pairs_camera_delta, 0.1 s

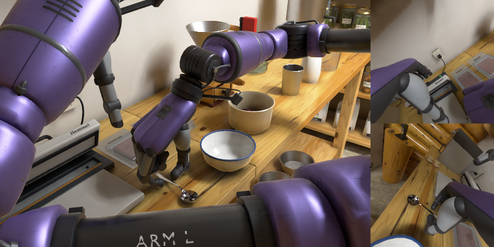R -51 161 938, 3 86 51, -78 34 -53, 9, tips 29 56 196, 30 107 198, 11 76 130, -18 71 116, -37 68 105. L -233 -41 810, 3 87 50, 77 30 -57, 168, tips 26 19 216, 37 -182 218, 7 -183 219, -22 -184 213, -49 -181 180. Camera 613, -3 -86 -50

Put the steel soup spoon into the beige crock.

R: position x=-1 y=+0 z=+1 rotation rx=+0.1 ry=+0.0 rz=-0.1 grip=-6 thumb thumb_x=+0 thumb_y=+6 thumb_z=+0 index index_x=+1 index_y=-5 index_z=+0 middle middle_x=+0 middle_y=+0 middle_z=+0 ring ring_x=+0 ring_y=+0 ring_z=+0 little little_x=+0 little_y=+0 little_z=-1 | L: position x=+0 y=+0 z=+0 rotation rx=+0.1 ry=+0.0 rz=+0.0
